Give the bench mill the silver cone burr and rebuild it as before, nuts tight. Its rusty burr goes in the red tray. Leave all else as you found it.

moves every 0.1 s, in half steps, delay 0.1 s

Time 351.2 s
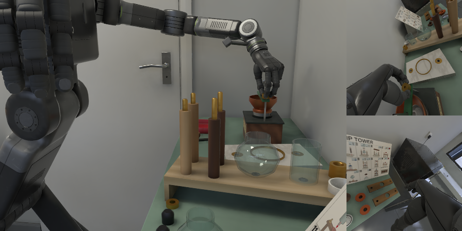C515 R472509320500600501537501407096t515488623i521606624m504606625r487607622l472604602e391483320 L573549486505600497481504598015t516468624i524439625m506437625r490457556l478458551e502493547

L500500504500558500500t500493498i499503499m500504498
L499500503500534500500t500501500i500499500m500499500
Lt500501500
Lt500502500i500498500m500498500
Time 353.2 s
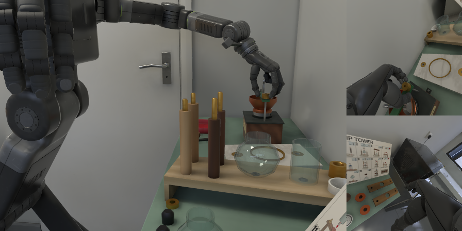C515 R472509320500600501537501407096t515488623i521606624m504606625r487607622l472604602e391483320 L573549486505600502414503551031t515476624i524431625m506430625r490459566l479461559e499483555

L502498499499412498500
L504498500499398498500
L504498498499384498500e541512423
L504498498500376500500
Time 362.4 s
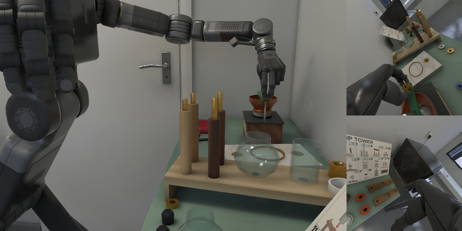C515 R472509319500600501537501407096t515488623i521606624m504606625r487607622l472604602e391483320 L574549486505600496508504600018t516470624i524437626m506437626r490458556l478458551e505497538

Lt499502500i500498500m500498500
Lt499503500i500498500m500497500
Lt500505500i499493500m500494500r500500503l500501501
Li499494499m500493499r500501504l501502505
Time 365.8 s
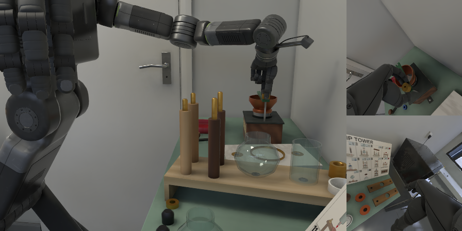C515 R472509319500600501537501407096t515488623i521606624m504606625r487607622l472604602e391483320 L574549485496600504479503402025t515473624i524434625m506433625r490460566l478461560e510500509

Lt500496500i500504500m500504500
Lt500496500m500504500
L498498501500508500500t500496499i500503499m500502499
L498498501500534500500t501487495i499507497m500505497r500500497l501499498
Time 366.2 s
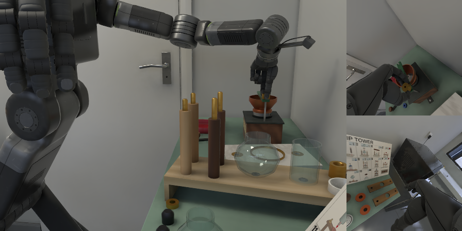C515 R472509320500600501537501407096t515488623i521606624m504606625r487607622l472604602e391483320 L574549485496600504480504402019t515470625i524437626m506436626r490460566l478461560e510500509

L498498501499564498500t501483494i498509496m500507496
L497498504499596498500i498509497m500508497r500500497l501499497e486500611
L497496504497616499500t502484495m500508497r500500497l501500497
L495496504498626501500t502482494i499510497m500509497r500500497
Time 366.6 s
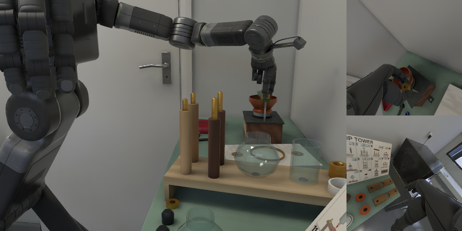C515 R472509319500600501537501407096t515488623i521606624m504606625r487607622l472604602e391483320 L574549485499600506439504421016t515468624i523438625m506436624r490460563l479460557e508500527

L497496504498626501500t502479492i499511496m500510496r500500497l500500498e462486620
L497496504500626500500t502476491i498512496m500511496r500500497l500500498
L497496504499624498500t502475490i498513495m499512495l500500498
L497496504497616499500r500499497l500499498e464476574
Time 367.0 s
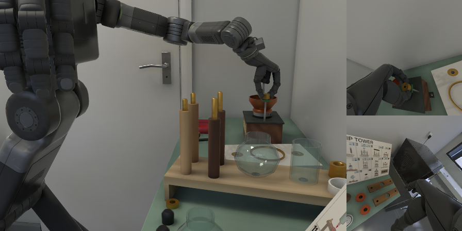C515 R472509320500600501537501407096t515488623i521606624m504606625r487607622l472604602e391483320 L573549485502600506400503491016t516468624i524438625m507437625r490460559l479460554e500498548

L498496505497606499500i498513496l500499498
L500496504497596499500t502477491e485472534
L502496504497588499500
L502496504498582501500t501478492m500512495r499499499l500499499
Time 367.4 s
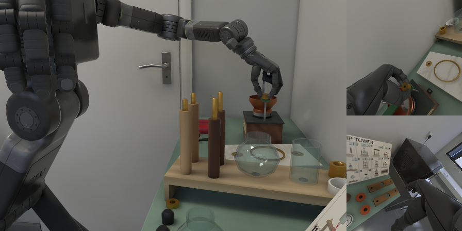C515 R472509320500600501537501407096t515488623i521606624m504606625r487607622l472604602e391483320 L573549486505600503417503556015t516467623i524438625m505436625r490459557l479459552e497493555

L502496504498580501500t501480493i497512496m500510496
L502496504498582501500t501481493i498511496
L502496504499584498500t501482493i498510496m500509496r500498499
L502496504499584498500t501483494
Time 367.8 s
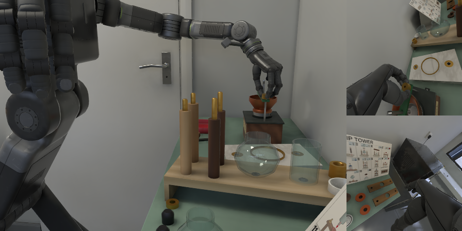C515 R472509320500600501537501407096t515488623i521606624m504606625r487607622l472604602e391483320 L573549486505600499457503590015t516468624i524438625m505437625r490458556l478458551e499496551

L502496504499582498500t500483494
L501496502498568501500t500490497i499506498m500505498
L501496502500544500500t500499500i500501500m500501500r500501500
L500496500500520500500t500501500i500499500m500499500
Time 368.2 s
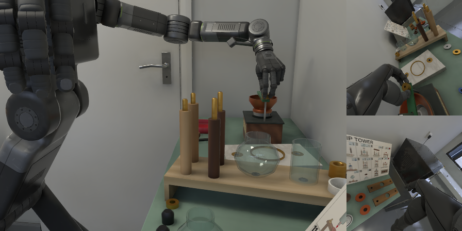C515 R472509320500600501537501407096t515488623i521606624m504606625r487607622l472604602e391483320 L574549486504600496504504600016t516469624i524438625m505437625r490457556l478458551e505497539

Lt500501500i500498500m500498500
Lt499501500i500498500m500497500
L499498503t499502500i500497500m500497500
Lt499505500i500494500m500496500r500501503l500501501
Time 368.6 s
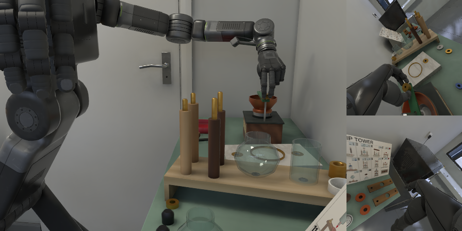C515 R472509320500600501537501407096t515488623i521606624m504606625r487607622l472604602e391483320 L574549486504600495509504600021t516471624i524436625m505434625r490458556l478458551e506497537

Lt499505500r500501504l501502505
Lm501498500r500501508l500501504
Lt500501500r500501506l500501503
L500498504l500500502
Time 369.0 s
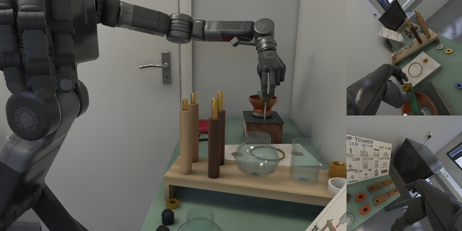C515 R472509320500600501537501407096t515488623i521606624m504606625r487607622l472604602e391483320 L574549486504600496509504600030t515476624i524431625m506431625r490459562l478460555e506497537

Lr500500502
Lr500500502l500500502
hold
Ll500500502
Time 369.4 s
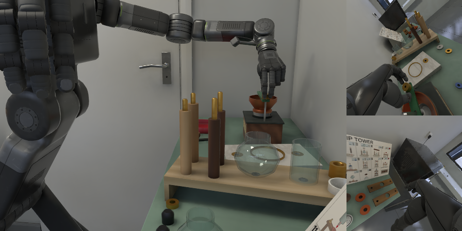C515 R472509320500600501537501407096t515488623i521606624m504606625r487607622l472604602e391483320 L574549486504600496509504600030t515476624i524430625m506431625r490460566l478460558e506497537

L499500503500496500500
L499500503500474500500l501500501
L499500503500446500500
L496498502500424500500l501501501
L496498502499416498500
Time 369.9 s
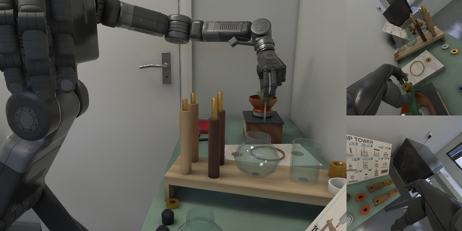C515 R472509319500600501537501407096t515488623i521606624m504606625r487607622l472604602e391483320 L574549486504600497487503599030t515476624i524430625m506431625r490460566l479460559e501498546

L496496500499414498500
L496498500498414501500
L496498497498416501500
L499498498498418501500
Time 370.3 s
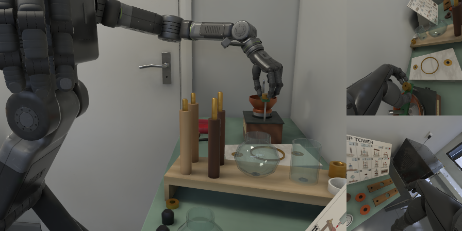C515 R472509320500600501537501407096t515488623i521606624m504606625r487607622l472604602e391483320 L573549486506600500437503577030t515476624i524430625m506431625r490460566l479461560e497495555

L501498497500414500500
L502498499500408500500
L502498499499402498500
L503498501499390498500
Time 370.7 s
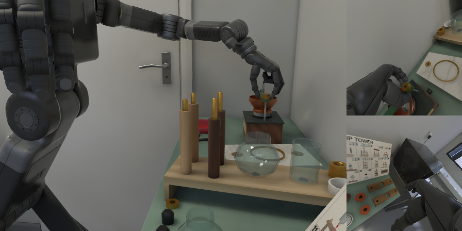C515 R472509320500600501537501407096t515488623i521606624m504606625r487607622l472604602e391483320 L573549486505600503405503531030t515476624i524430625m506431625r490460566l479461560e498496552

L503498501500378500500e542518416
L502500499500372500500
L503500501501372502500
L502500499501370502500e538510369
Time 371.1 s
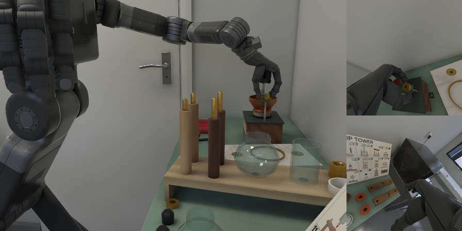C515 R472509320500600501537501407096t515488623i521606624m504606625r487607622l472604602e391483320 L574549486502600504410504457030t515476624i524430625m506431625r490460566l479461560e506500535

L501498502501374502500
L498498501503392501500
L497500504502418504500t500497500i499503500m500503500
L496500502501450502500t500496500i499504500m500504500
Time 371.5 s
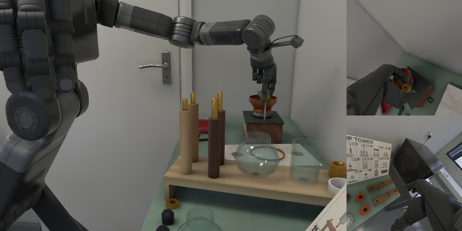C515 R472509319500600501537501407096t515488623i521606624m504606625r487607622l472604602e391483320 L574549485498600505465504407030t515476624i524430625m506431625r490460566l479461560e510500513

L497500504501476502500t500496500i500504500m500504500
L497498504500494500500t500496500i500504500m500504500
Lt500497500i500504500m500504500
Lt500496500i500504500m500504500
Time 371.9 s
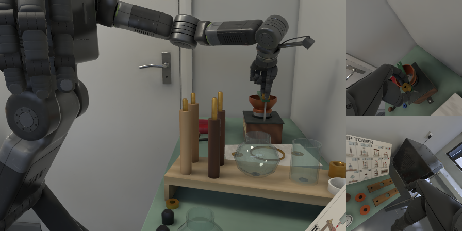C515 R472509320500600501537501407096t515488623i521606624m504606625r487607622l472604602e391483320 L574549485497600504480504402021t515472624i524435625m506436625r490460566l479461560e510500510

L499500503500508500500t500494498i500502499m500502499
L498500501500534500500t501483495i499506498m499506497r500500497l500500498
L498500501500566500500t502474490i498511496m499511495e495502573
L497498504500596500500t502475490m499512495r500500497l501500497
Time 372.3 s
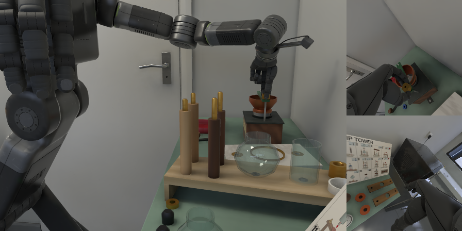C515 R472509319500600501537501407096t515488623i521606624m504606625r487607622l472604602e391483320 L574549485497600505468504405017t516469624i524437625m506437625r490460565l479461559e510501516

L498498505500616500500t502475491i498513496m500513495r500500497l501499497
L496498506500626500500r500500497
L498498505500626500500t502475490r500500497l500500498e461484623
L497498504498628501500t502475491i498511496r500500497l500500498
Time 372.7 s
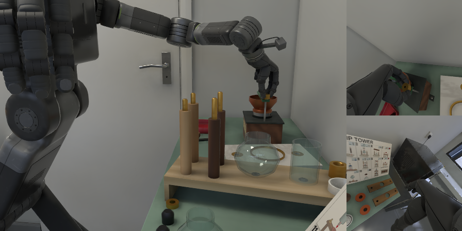C515 R472509320500600501537501407096t515488623i521606624m504606625r487607622l472604602e391483320 L574549485501600506412504452016t516469624i523438625m506438625r490460561l479460555e504499539

L498498505498626501500t501478491i499510496m499511495l500500498
L498498505497616499500t501479493i499510497r500499497l500499498e463478575
L498498505497604499500t500480493i499509497m499510496l500499498e475468554
L500498504497592499500t500481493
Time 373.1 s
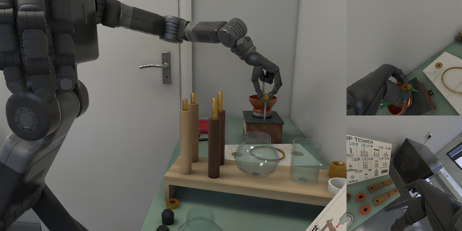C515 R472509320500600501537501407096t515488623i521606624m504606625r487607622l472604602e391483320 L573549486505600504404503528016t516468624i524438625m506437625r491460558l479460553e498495553

L500498504498586501500r499499499l500499499
L501498506499580498500t500482494l500499499
L503498505499580498500t501481493i498510496m500511495r499499499
L503498505500582500500
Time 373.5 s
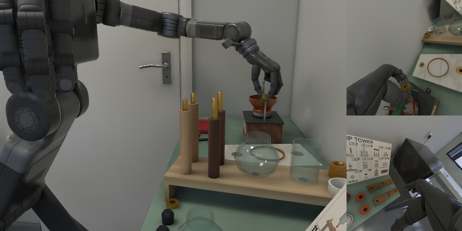C515 R472509320500600501537501407096t515488623i521606624m504606625r487607622l472604602e391484320 L573549486506600501433503574016t516468624i524438625m506437625r490459557l478459551e497494555

L503496505498584501500
L502496504498584501500t500478491i498512496m500513494r500498500
L502498504498582501500t501476491i498513496
L501496502498572501500t500485496i499508498m500508497r500499500
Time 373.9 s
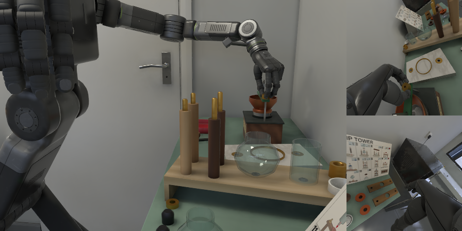C515 R472509320500600501537501407096t515488623i521606624m504606625r487607622l472604602e391483320 L573549486505600498481503598016t516468624i524438625m506437625r490458556l478458551e502497545

L501496502498546501500t500498500i500501500m500501500r500501500
Lt500501500i500499500m499499500
L499498503500504500500t500501500i500498500m499498500
L499498503t500501499i500498499m500498499
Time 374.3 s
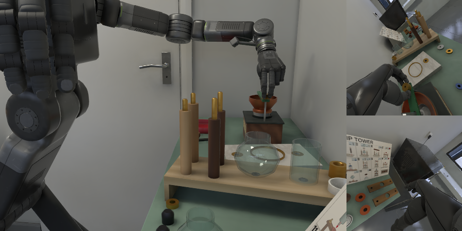C515 R472509319500600501537501407096t515488623i521606624m504606625r487607622l472604602e391483320 L574549486504600496508504600019t516470624i524436625m506436625r490458556l478458551e506497538

Lt500502500i500497500m500498500
Lt500504500i500496500m500496500
Ll500500501
Lt500503500m500497500r500501504l500501501
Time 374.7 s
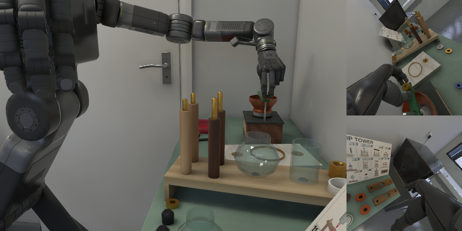C515 R472509320500600501537501407096t515488623i521606624m504606625r487607622l472604602e391483320 L574549486504600496508504600025t516473624i524433625m506432625r490458556l478458551e506497538

Lt499502500l501502505
L498498501t499502500i500499500m501499500r500501507l500501503
Lr500501505l501502504
Lr500501504l501502503
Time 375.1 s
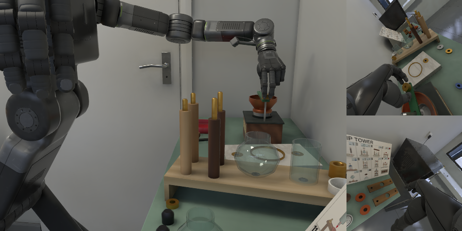C515 R472509320500600501537501407096t515488623i521606624m504606625r487607622l472604602e391483320 L574549486504600496508504600030t515475624i524431625m506430625r490459562l478460555e506497538

Lr500500502
Lr500500502l500500502
hold
L500498500500478500500
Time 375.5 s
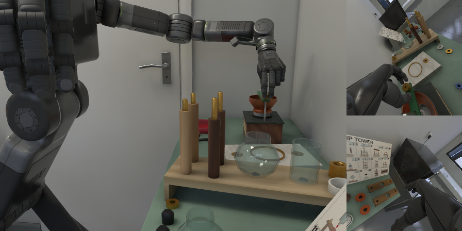C515 R472509320500600501537501407096t515488623i521606624m504606625r487607622l472604602e391483320 L574549486504600496508504600031t515476624i524431625m506430625r490460566l479462558e506497538

L498498501500450500500l500499501
L499498503502426499500
L497498504499416498500
L496498502499414498500e469480561
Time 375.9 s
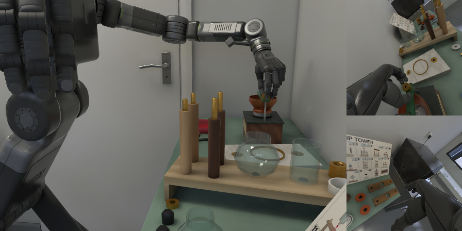C515 R472509320500600501537501407096t515488623i521606624m504606625r487607622l472604602e391483320 L574549486505600499468503595031t515476624i524431625m506430625r490460566l478461559e500497549

L496498500497414499500
L496496497498416501500
L498498496498418501500e494496510
L502498499498414501500
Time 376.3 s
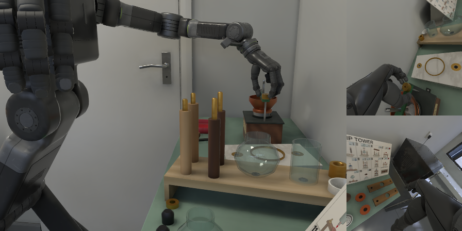C515 R472509320500600501537501407096t515488623i521606624m504606625r487607622l472604602e391484320 L573549486506600501424503565031t515476624i524431625m506430625r490460566l478461559e497493555

L502500499500408500500
L503498501499402498500
L502498499499392498500
L503500501500380500500e538518422
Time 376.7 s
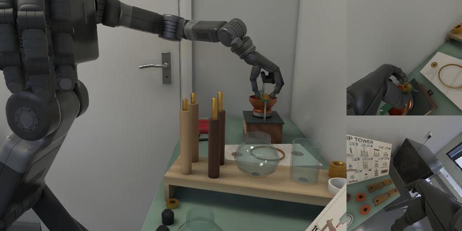C515 R472509320500600501537501407096t515488623i521606624m504606625r487607622l472604602e391483320 L573549486504600504400504507031t515476624i524431625m506430625r490460566l478461559e500497550

L504498498500374500500
L504498500503370501500
L503498501501370502500e540510370
L499500503501374502500
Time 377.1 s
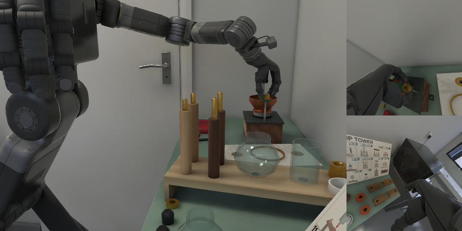C515 R472509319500600501537501407096t515488623i521606624m504606625r487607622l472604602e391483320 L574549485500600505427504432031t515476624i524431625m506430625r490460566l478461559e507500530

L499498503501390502500
L496500502501414502500t500497500i500502500m500503500
L497500504501448502500t500496500i500504500m500505500
L497500504501476502500
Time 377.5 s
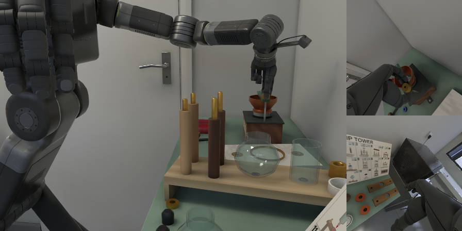C515 R472509319500600501537501407096t515488623i521606624m504606625r487607622l472604602e391483320 L574549485497600504477504403027t515474624i524432625m506432625r490460566l478461559e510500511

Lt500496500i500504500m500505500
L498498501500498500500i500504500m500505500
Lt500497500
L498498501500506500500t500499500i500499500m500501500
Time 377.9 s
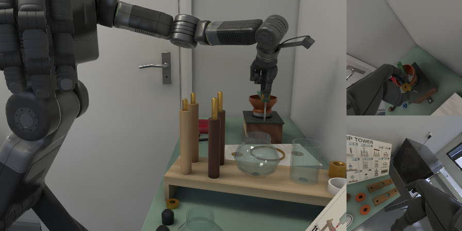C515 R472509320500600501537501407096t515488623i521606624m504606625r487607622l472604602e391483320 L574549485497600505480504402020t515471624i524436625m507437626r490460566l478461559e510500510

L498498501500534500500t501489497i499504499m499505498r500500499l501500499
L499498503500564500500t502479493i498509497m499510495r500500497l501500497e493500574
L499498503499596498500t502474490i498513496m499513494
L497498504499614498500m500513494r500500497
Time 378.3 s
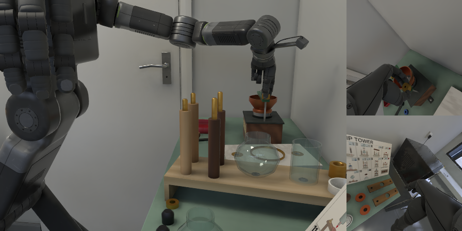C515 R472509319500600501537501407096t515488623i521606624m504606625r487607622l472604602e391483320 L574549485498600506447504415016t515469624i523437625m506438625r490460563l479461557e509500521

L497498504500624500500t502475490i498513495m500513494r500500497l500500498e470488627
L497496504500628500500l501499498
L499496503500630500500r500500497l501499498
L497496504498626501500i498513496r500500497l500499498
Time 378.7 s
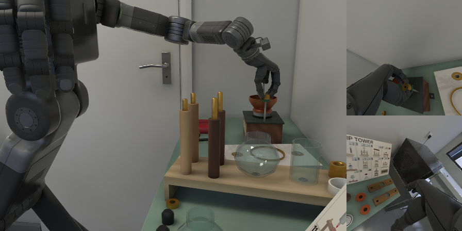C515 R472509320500600501537501407096t515488623i521606624m504606625r487607622l472604602e391483320 L573549485503600506402504480016t516468624i524437625m506438625r490460561l479460554e503498544

L499496503497614499500e464472574
L499496503497604499500t501477491i498513496r500499497l500500498
L499496503497594499500
L500496504500588500500t501479492i498512496m500512495l500499498
